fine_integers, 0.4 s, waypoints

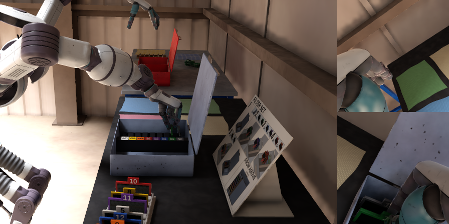R 827 -249 938, 8 1 -100, 98 -16 8, 0, tips 22 48 153, 25 68 155, 9 56 78. L 686 307 1282, 0 0 -100, -100 0 0, 119, tips 21 13 152, 30 -130 154, 6 -130 154. Base. Camera 745 -1747 1535, 4 94 -34, 100 -3 3
82737,-24913,93801,23557,20102,1126,0,2160,4751,15288,2486,6765,15508,878,5555,7837,68605,30676,128158,-22222,22206,-11,11900,2140,1350,15194,2995,-12957,15361,579,-13008,15449,0,0,0

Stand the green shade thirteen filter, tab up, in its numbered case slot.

82690,-24900,93107,23548,20130,1107,0,2507,6454,14684,2763,5076,14783,876,5557,7913,68607,30665,128166,-22223,22211,-22,11900,2140,1350,15194,2995,-12957,15361,580,-13008,15449,-14,-2,2
